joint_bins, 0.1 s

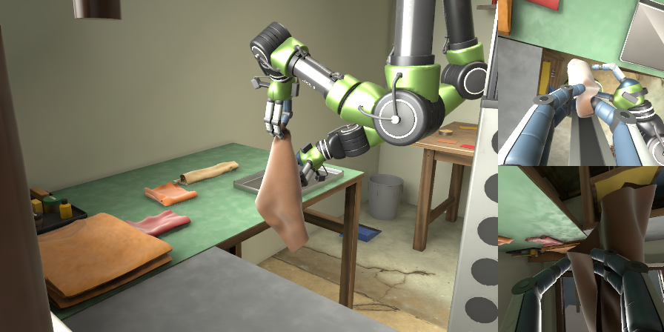R joints -34 -23 91 -86 -16 -17, 398 24 127, 43 76 -49, -87 49 0, 29, tips 0 -24 145, 12 22 146, -12 23 147. L joints -13 -10 127 42 -99 109, 388 70 283, 13 -6 -99, -9 -99 5, 0, tips 0 7 145, 12 -2 146, -12 -3 146. Torso joints 775. Base. Camera -74 1053 534, 46 -83 -30, -87 -48 -1

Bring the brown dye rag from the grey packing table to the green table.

128 128 128 129 128 127 39 128 128 128 128 128 128 128 128 128 128 128 128 128 128 128 0 128 128 128 128 128 128 128 128 128 128 128 128 128
